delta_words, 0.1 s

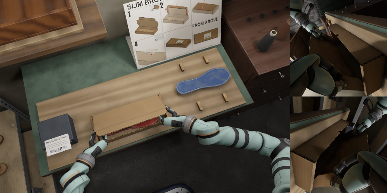R 72 893 307, -29 44 85, -96 -6 -29, 0, tips 12 33 103, 19 43 103, 4 44 103. L -185 893 214, -31 44 84, -93 6 -37, 0, tips 12 -34 103, 15 -44 103, 4 -46 104. Base. Camera 993, 0 93 37, 100 0 0

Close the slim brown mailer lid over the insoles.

R right 1 down 16 near 4 tipaway 7 tipleft 2t505525488i497491495m500499500 L right 2 down 16 near 4 tipaway 7 tipleft 3t507476487i502513494m500503499 B500500500
